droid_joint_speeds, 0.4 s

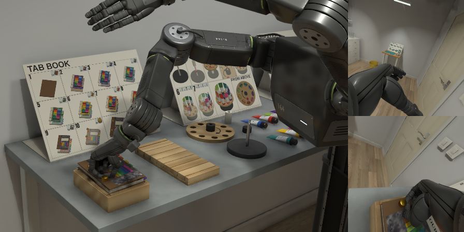R joints 99 11 -121 81 -115 68 -74, 614 -52 60, 0 1 -100, 90 -43 0, 0, tips 11 36 88, 16 42 90, 6 37 54, -8 34 48, -18 34 44. L joints 135 25 -105 89 -110 69 -38, 627 46 490, 66 -54 -53, -63 -77 0, 81, tips 13 10 103, 18 -89 104, 3 -90 105, -11 -90 102, -24 -88 86. Torso joints 707. Base. Camera 791 1031 643, -29 -89 -35, -95 30 4

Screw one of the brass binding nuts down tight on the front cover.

[0.01, 0.01, 0.00, 0.02, -0.01, 0.00, 0.02, 1.00, 0.002, 0.008, -0.003, 0.000, -0.009, -0.007, 0.000, 0.003, -0.001, 0.000, 0.003, -0.002, -0.001, 0.003, -0.002, 0.01, 0.01, 0.00, 0.01, 0.00, 0.00, 0.00, 0.00, 0.000, 0.000, 0.000, 0.000, 0.000, 0.000, 0.000, 0.000, 0.000, 0.000, 0.000, 0.000, 0.000, 0.000, 0.000, 0.000, 0.000, 0.000, 0.002]
